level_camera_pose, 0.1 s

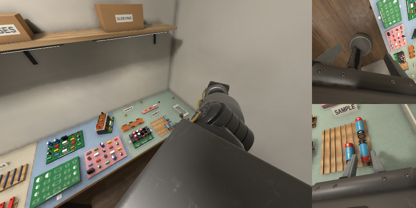R 157 760 530, -38 71 60, 84 0 54, 35. L -470 248 -84, 0 100 0, 14 0 99, 110. Base. Head -52 44. Camera 806, 0 69 72, 100 0 0
R539690383462571560584500554035 L382562229500600500514500599110 B500500500 E500500

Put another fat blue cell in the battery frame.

R539694383462571560584500554035
